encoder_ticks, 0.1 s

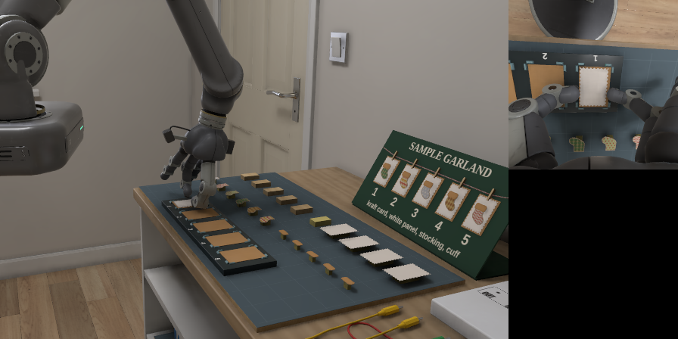R joints -50 40 -25 122 24 47 -122, 379 205 31, -25 0 -97, -27 96 7, 41, tips 0 -33 158, 30 125 157, 0 31 160, -30 124 157. Torso joints 819. Base. Camera 334 -977 427, 15 95 -26, 99 -15 2
1480,2499,1764,3441,2320,2581,665,41,0,-33,158,30,125,157,0,31,160,-30,124,157,819,0,0,2048

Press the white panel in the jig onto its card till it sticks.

1468,2483,1761,3454,2326,2568,679,40,0,-33,158,30,124,157,0,31,160,-30,125,157,819,0,0,2048
